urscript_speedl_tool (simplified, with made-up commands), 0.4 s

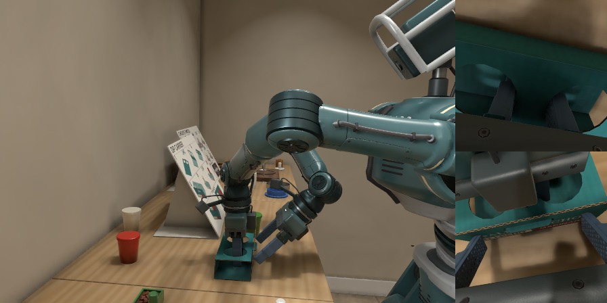R 87 338 813, -68 73 8, 11 0 99, 110. L 33 370 819, 5 100 0, 12 0 99, 30. Base. Camera 384, 0 13 99, 100 -2 0

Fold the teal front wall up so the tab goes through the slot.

right: speedl(in_tool([-0.001, 0.000, -0.002, 0.00, 0.00, 0.00]), a=5)
right: rq_move(0)
left: speedl(in_tool([0.001, 0.000, -0.007, 0.00, 0.00, 0.00]), a=5)
left: rq_move(199)
set_base([0.000, 0.000, 0.000])
